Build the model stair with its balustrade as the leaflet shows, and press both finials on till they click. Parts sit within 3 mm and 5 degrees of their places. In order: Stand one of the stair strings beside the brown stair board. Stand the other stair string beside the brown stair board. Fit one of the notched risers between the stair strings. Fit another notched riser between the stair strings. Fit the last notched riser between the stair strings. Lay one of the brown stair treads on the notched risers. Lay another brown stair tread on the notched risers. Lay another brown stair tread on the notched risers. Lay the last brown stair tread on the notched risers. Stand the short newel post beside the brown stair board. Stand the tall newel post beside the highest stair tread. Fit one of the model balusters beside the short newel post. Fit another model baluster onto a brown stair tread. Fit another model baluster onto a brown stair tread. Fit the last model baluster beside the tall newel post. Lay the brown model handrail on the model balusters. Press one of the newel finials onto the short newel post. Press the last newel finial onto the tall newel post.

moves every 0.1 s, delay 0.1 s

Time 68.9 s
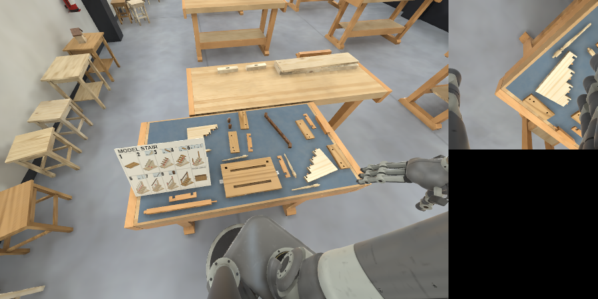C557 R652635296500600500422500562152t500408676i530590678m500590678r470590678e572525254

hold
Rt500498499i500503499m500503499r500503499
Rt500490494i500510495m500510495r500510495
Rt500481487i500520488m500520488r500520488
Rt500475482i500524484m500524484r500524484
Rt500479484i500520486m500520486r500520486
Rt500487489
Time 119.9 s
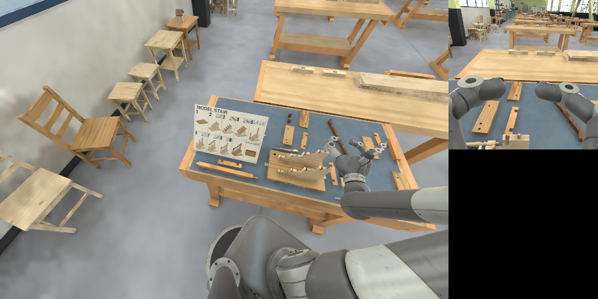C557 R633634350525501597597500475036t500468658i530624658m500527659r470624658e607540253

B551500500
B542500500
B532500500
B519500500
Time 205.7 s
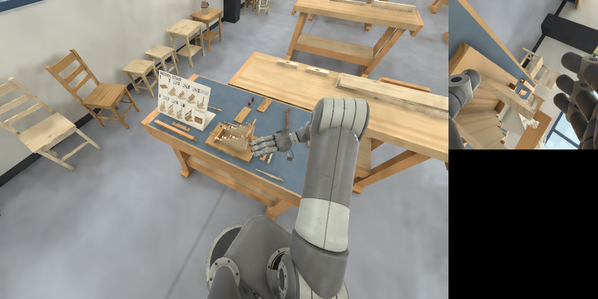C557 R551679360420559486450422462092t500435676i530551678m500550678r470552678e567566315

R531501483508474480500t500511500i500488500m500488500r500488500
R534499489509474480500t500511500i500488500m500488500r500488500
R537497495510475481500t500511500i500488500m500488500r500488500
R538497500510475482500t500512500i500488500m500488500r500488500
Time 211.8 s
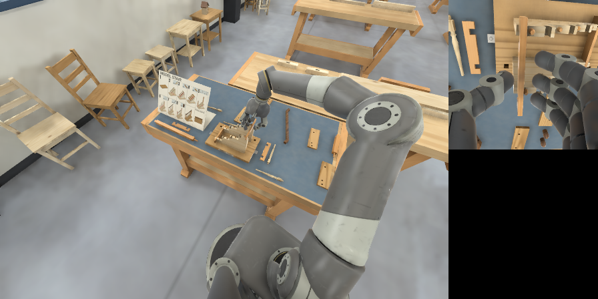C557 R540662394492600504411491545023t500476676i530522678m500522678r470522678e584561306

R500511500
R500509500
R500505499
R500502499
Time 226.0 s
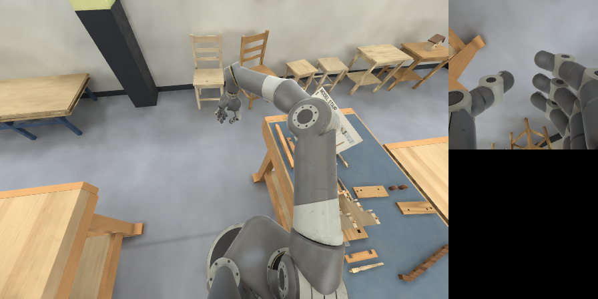C557 R508665410491599506412489545023t500476676i530522678m500522678r470522678e560575320

hold
hold
hold
hold
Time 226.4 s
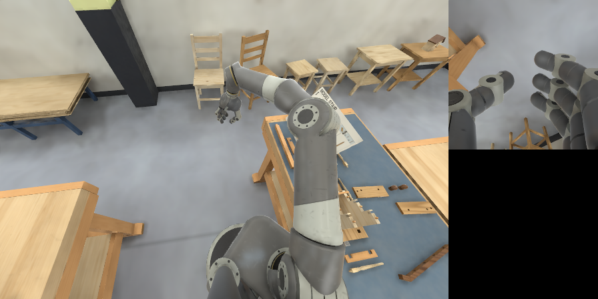C557 R508665410490599506412489545023t500476676i530522678m500522678r470522678e560575320

hold
hold
hold
R506497500500502500500t500496500i500504500m500503500r500504500
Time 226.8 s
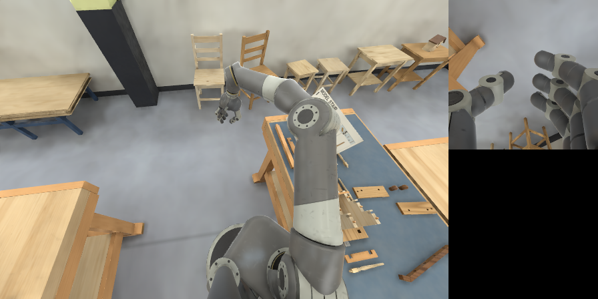C557 R508664410490599506412489545023t500476676i530522678m500522678r470522678e560575321

R514493501499505500500
R525486503499508500500m500503500r500503500
R536480504499512500500
R548475504498516500500
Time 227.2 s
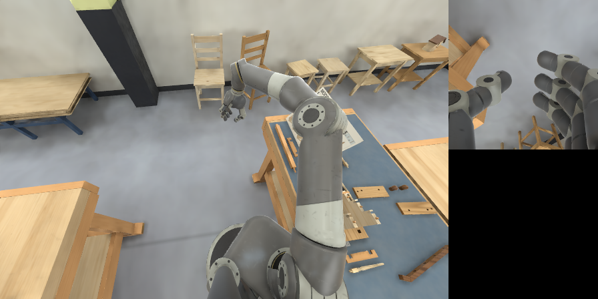C557 R518659411491599506418489556029t500472676i530526678m500525678r470525678e564571318

R556471503497519501500
R556470502497519501500
R555471501498519500500
R556470499498519500500
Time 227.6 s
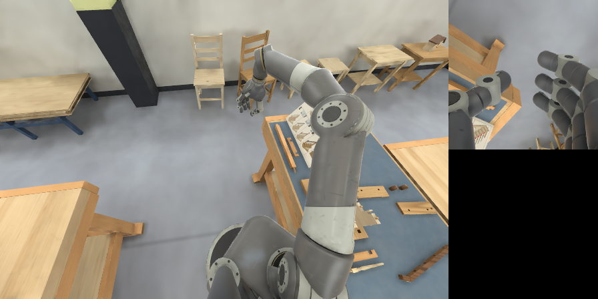C557 R542646412492600505438491578030t500472676i530526678m500525678r470525678e572566313

R559468497497520500500
R560468495497520500500e517495491
R559470493497520500500
R559474490497521500500
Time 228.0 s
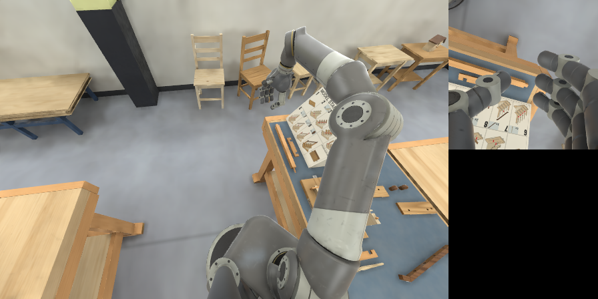C557 R569632410492600504464494593030t500472676i530526678m500526678r470525678e580562308

R559479488498521500500
R560487485498521500500
R561494482498521500500
R562501480497522500500
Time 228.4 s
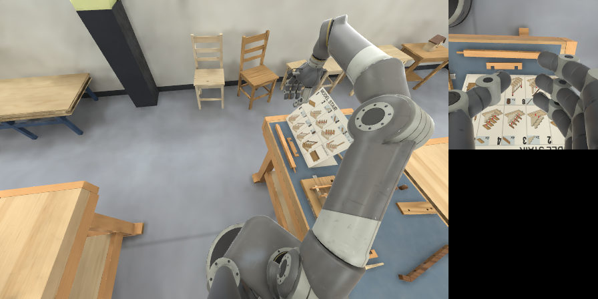C557 R595626403493600504497496600030t500472676i530526678m500526678r470525678e588560303

R561505477497523500500
R561508474498523500500e525499483
R560508472498523500500e525499482
R557507471498522500500e521498483
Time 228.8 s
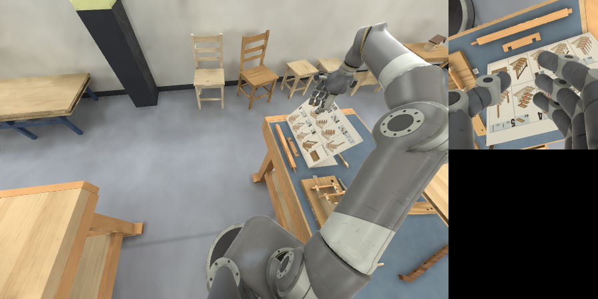C557 R622629392494600503532500595030t500472676i530526678m500526678r470525678e598559296

R553506470498521500500e519498483
R552506467498521500500
R554506463499522500500
R554507460499523500500
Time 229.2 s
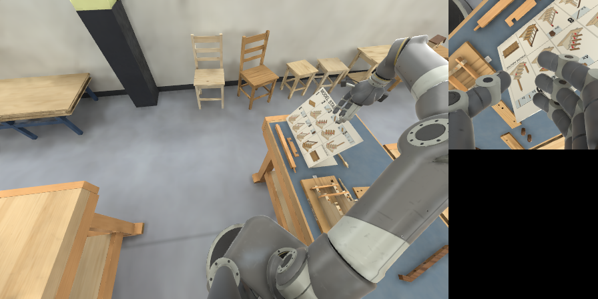C557 R646632378494600502562502579030t500472676i530526678m500526678r470525678e607558288

R553506458498524500500
R551506456498524500500
R549506454499523500500
R547506451499523499500e515497476
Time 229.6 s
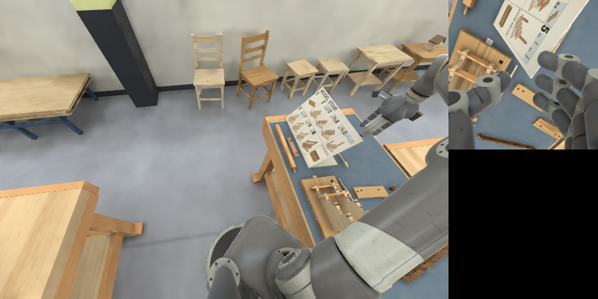C557 R669635358494600502586504551030t500472676i530526678m500526678r470525678e613557278

R545505450498523500500e514500476
R543505448498524500500e513499477
R541505447498524500500
R536504447499522500500
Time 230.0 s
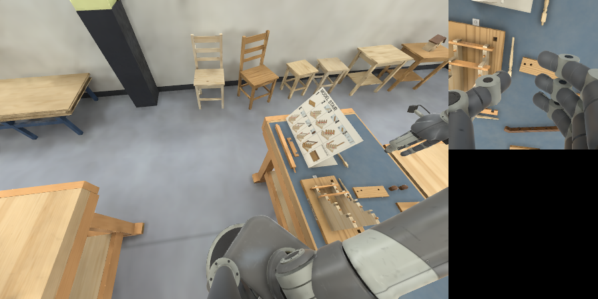C557 R689637335495600502598505517030t500472676i530526678m500526678r470525678e619557268

R533506448499521499500
R531510447499521499500
R529516446499522500500
R527523444499522500500
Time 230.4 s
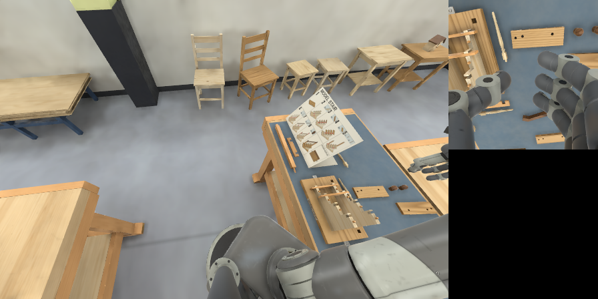C557 R703642311496600502598504483030t500472676i530526678m500526678r470525678e623556258

R524530445499521499500
R522535446499520499500e511507477
R519538447499519499500e512509477
R517539446499520499500
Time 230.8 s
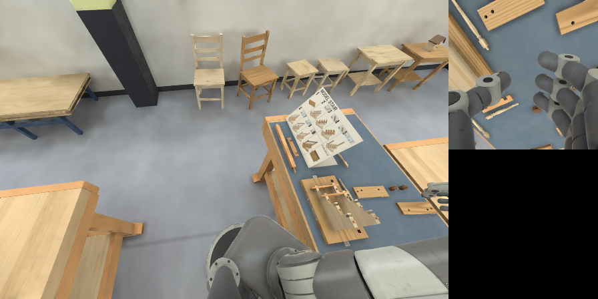C557 R713657287497600502588504453030t500472676i530526678m500526678r470525678e628559249

R515537445499520499500
R512537446499519499500
R511536447499519499500
R509536448499518499500
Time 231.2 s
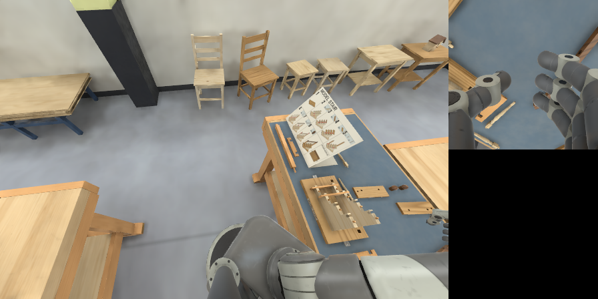C557 R718673263498600501570502429030t500472676i530526678m500526678r470525678e632564241

R508533451499517499500
R505530456499515499500
R503527459499514499500
R502526465499512499500e506511483
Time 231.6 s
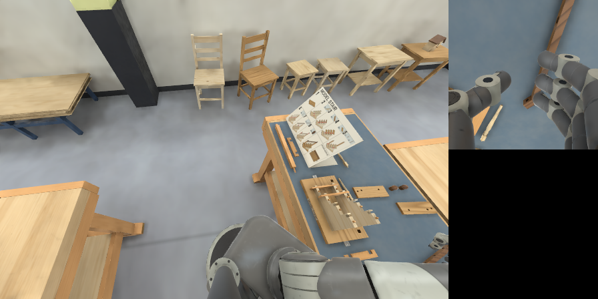C557 R721687243499600501551501414030t500472676i530526678m500526678r470525678e636570234

R502525471499510499500e506512485
R502522479500507499500e505511491
R501517487500504499500
R500510494
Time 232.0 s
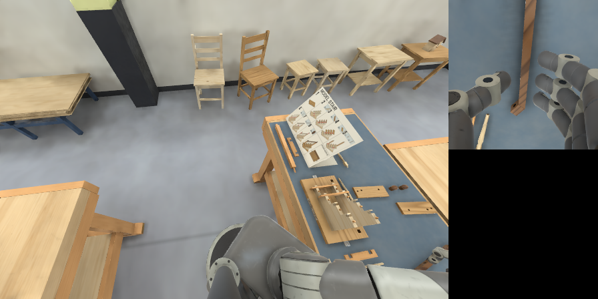C557 R722697233500600500541500409030t500472676i530526678m500526678r470525678e639575229

R500506499500501500500
hold
R500501501
hold
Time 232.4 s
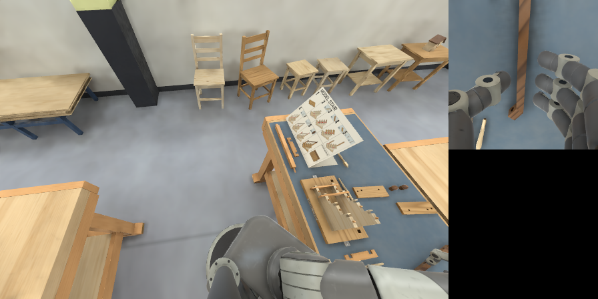C557 R722699233499600500540501408030t500472676i530526678m500526678r470525678e639576229

hold
hold
hold
R500503500
R500508500
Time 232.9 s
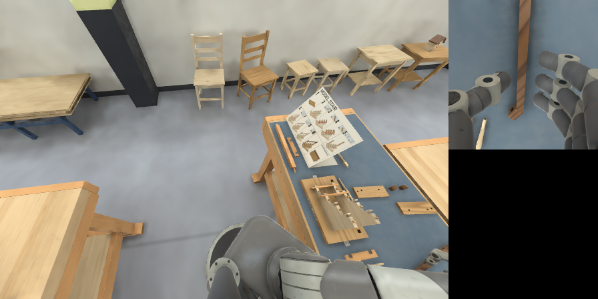C557 R722699233500600500540500408030t500472676i530526678m500526678r470525678e639576229

R501513500499500499500
R501516500
R500517500
R500516500
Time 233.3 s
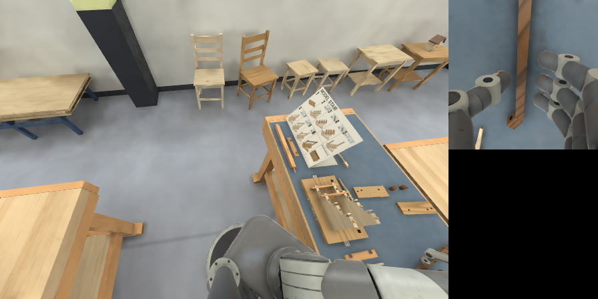C557 R722706233500600499540499408030t500472676i530526678m500526678r470525678e641580229

R500513500
R499511500
R500507500
R500504500
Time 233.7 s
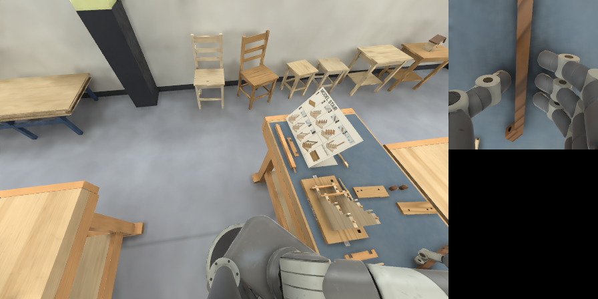C557 R722711233500600500540499408030t500472676i530526678m500526678r470525678e642583230

hold
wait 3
R500502500t500500501
hold
Rt500503501i500496500m500496500r500496500
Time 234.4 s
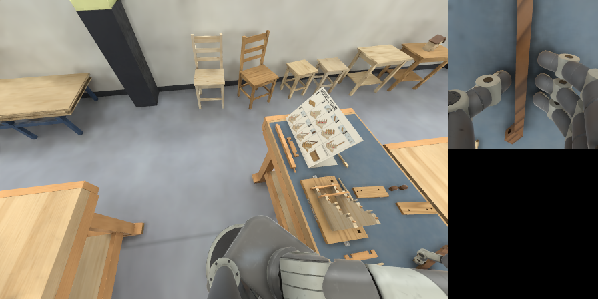C557 R722711233501600500540499408030t500472676i530526678m500526678r470525678e643584229

Rt500505500i500495500m500495500r500495500
Rt500505500i500495500m500495500r500495500
R500501499t500506500i500495500m500495500r500495500
Rt500506500i500495500m500495500r500495500
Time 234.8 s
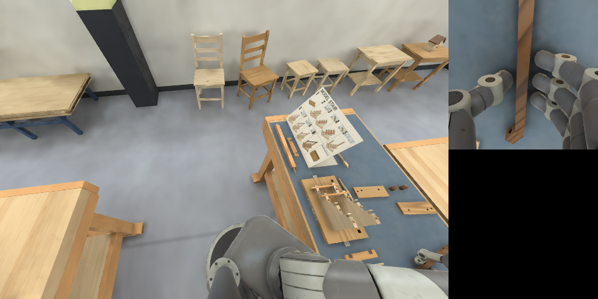C557 R722711233500600500540500408022t500476676i530521678m500521678r470521678e643583229

Rt500505500i500495500m500495500r500495500
Rt500506500i500495500m500495500r500495500
Rt500506500i500495500m500495500r500495500
Rt500501500i500495500m500495500r500495500
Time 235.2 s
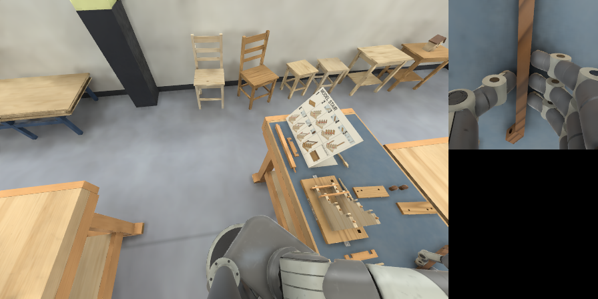C557 R722711233500600500540500408012t500480676i530516678m500516678r470516678e642583229

R500502499t500506498i500497499m500497499r500497499
Rt500517492i500492496m500492496r500492496
Rt500528486i500488494m500488494r500488494
Rt500530484i500486493m500486493r500486493
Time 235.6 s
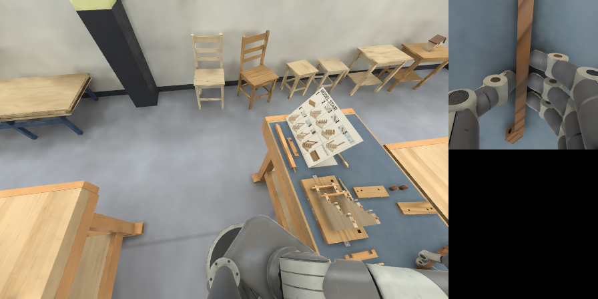C557 R722711233500600500540500408009t500482676i530514678m500514678r470514678e642583229

Rt500529485i500486494m500486494
Rt500528486
Rr500485494
hold
R500500500 B500500500
R500497500
R500495500
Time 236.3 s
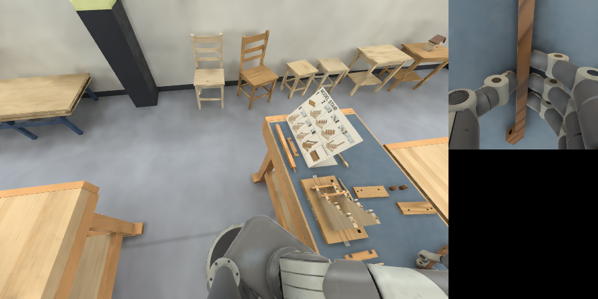C557 R722711233500600500540499408008t500483675i530514678m500514678r470514678e642583230

R502491503
R504488506
R506487509
R508489512
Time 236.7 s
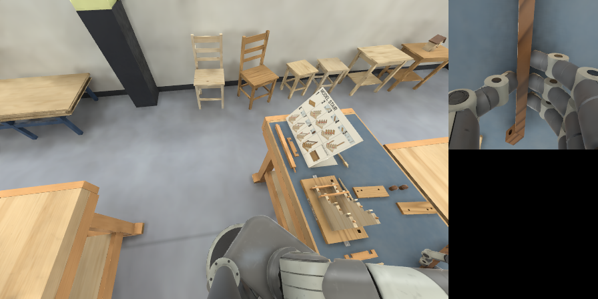C557 R724706235500600499540499408008t500483675i530514678m500514678r470514678e642582231

R510493514
R510499514
R508503511
R505506507
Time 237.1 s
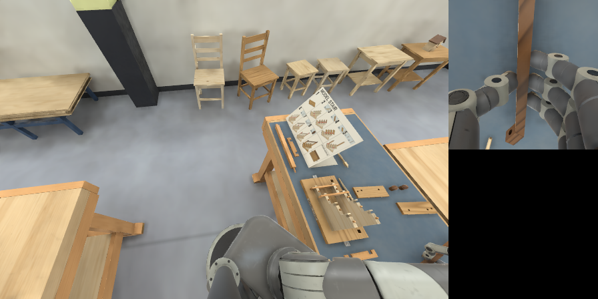C557 R728705241500600499540499408008t500483675i530514678m500514678r470514678e643585235

R502505503
R500504501
R500502500
hold
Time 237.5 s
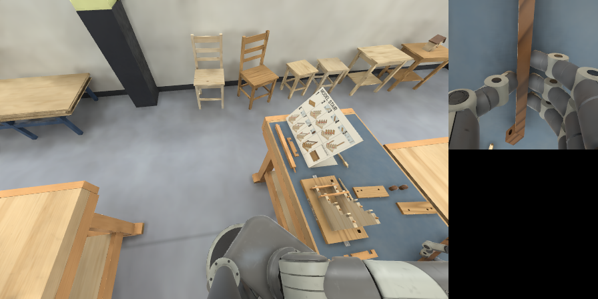C557 R728707241500600499540499408008t500483675i530514678m500514678r470514678e644587235

hold
hold
R500502500
R500504500
R500506500
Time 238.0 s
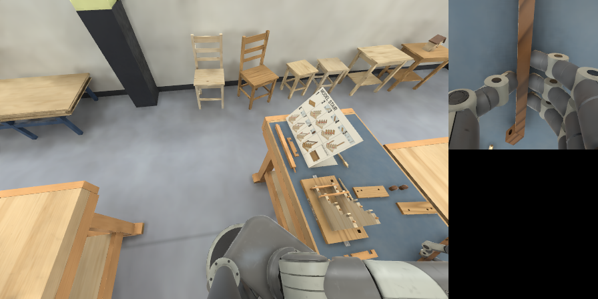C557 R728708241500600499540499408008t500483675i530514678m500514678r470514678e644588235

R500505500
R499505500
R500504500
R500503500
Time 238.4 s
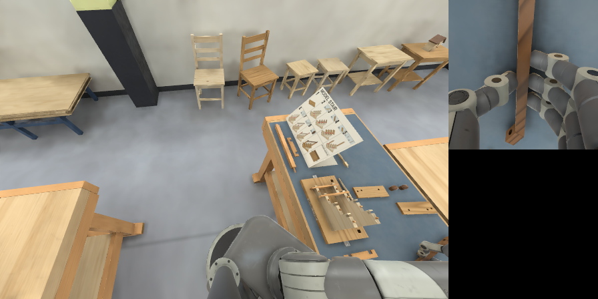C557 R728711241500600499540499408008t500483675i530514678m500514678r470514678e644589235

hold
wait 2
Rt500514494i500492497m500492497r500492497
Rt500499500i500499500m500499500r500499500
Rt500499500i500501500m500501500r500501500
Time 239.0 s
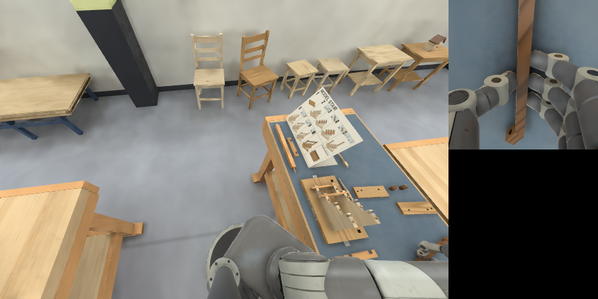C557 R728711241500600499540499408009t500481675i530514678m500514678r470514678e644589235

Rt500498500i500503500m500503500r500503500
Rt500498500i500504500m500504500r500504500
Rt500492500i500510500m500510500r500510500
Rt500492500
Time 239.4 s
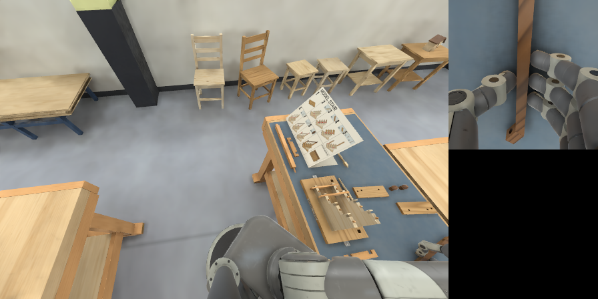C557 R728711241500600500540499408018t500478676i530519678m500519678r470519678e644589235

Rt500495500
Rt500498500
hold
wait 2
R499497500
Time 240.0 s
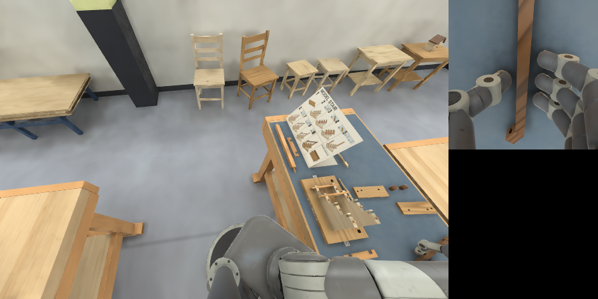C557 R728711241500600500540499408029t500473676i530525678m500525678r470525678e644589235

R499494500
R500492500
R500491500
R500491500
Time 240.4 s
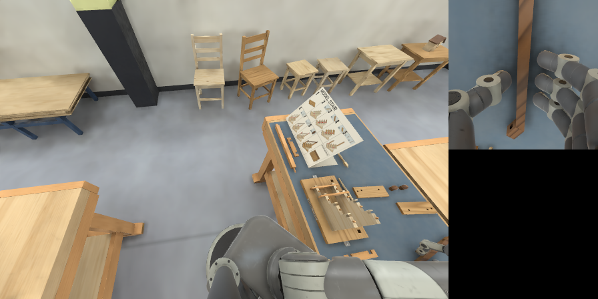C557 R728708241501600500540499408029t500473676i530525678m500525678r470525678e644587235

R500493500
hold
R500499500
hold
hold
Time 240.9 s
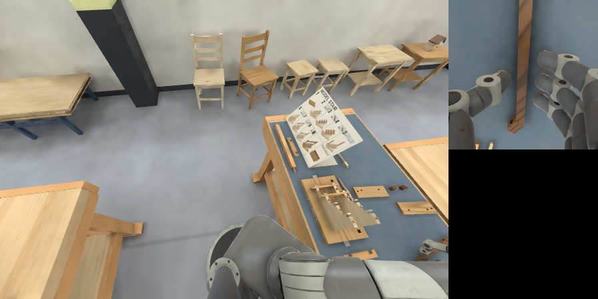C557 R728706241501600500540499408029t500473676i530525678m500525678r470525678e643586235

Rt500496501i500505502m500503501r500505502
Rt500481506i500523504m500519505r500523504
Rt500457506i500560500m500541505r500563500
Rt500444501i500577489m500551501r500577489
Rt500451495i500569480m500547495r500568480
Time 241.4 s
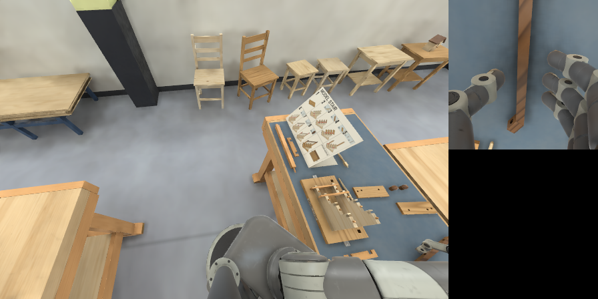C557 R728706241500600499540499408081t500448682i530563683m500552684r470565684e643586235

Rt500468493i500544478r500542478
Ri500522485m500514496r500521485
Ri500511491r500510491
Rr500506495
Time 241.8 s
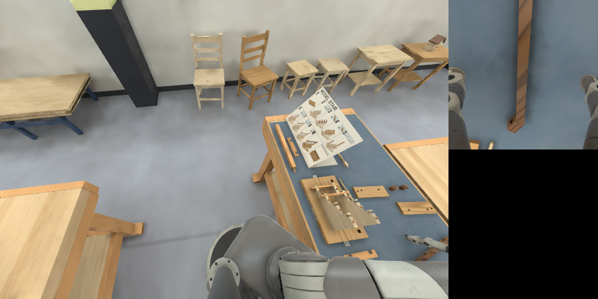C557 R728706241500600499540499408152t500409677i530621660m500589678r470620660e643586235

R500497500t500507499m500492500
R500492500t500512500m500488500
R500484500m500489499
R499475500t500509499m500490499
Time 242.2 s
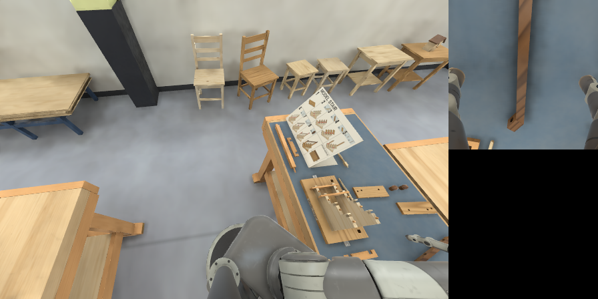C557 R728704241501600500540499408140t500417677i530624657m500580679r470625657e642584235

R499468500t500507499m500489500
R500465500t500507499m500488500
R500470500t500507499m500488500
R500481500t500507500m500488500e496492496
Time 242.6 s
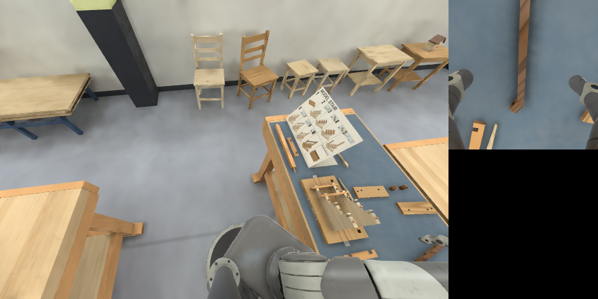C557 R728690241501600500540499408118t500425676i530624657m500567678r470625657e639576235

R500491500t500508500m500488500
R500497499t500508500m500488500
Rt500509500m500488499
Rt500509500m500488494
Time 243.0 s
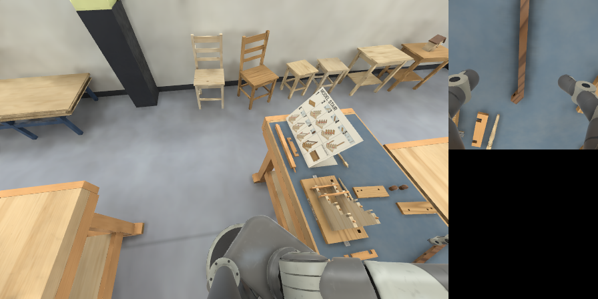C557 R728686241501600500540499408096t500433676i530624657m500553678r470625657e639575234

Rt500510500m500488488
Rt500510500m500487484
Rt500510500m500489488 B496500500
Rt500510499m500496493 B485500500
